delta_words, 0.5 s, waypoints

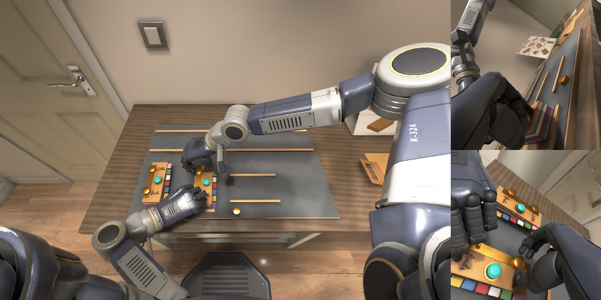R -86 513 296, 0 100 0, -99 0 13, 25, tips 15 27 124, 24 67 125, 6 67 125, -10 40 66, -22 39 59. L -69 532 197, 40 74 53, -77 59 -25, 0, tips 21 -44 81, 17 -51 125, 6 -44 74, -10 -40 66, -22 -39 59. Base. Head 0 54. Camera 1478, 0 81 59, 100 0 0

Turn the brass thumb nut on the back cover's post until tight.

R down 1 near 1 ccw 41 close 1t500500500i500500500m500499500r500500499l501500499 L down 3 tipaway 0t501500501i500500499m500500500r500500500l500501501 B500500500
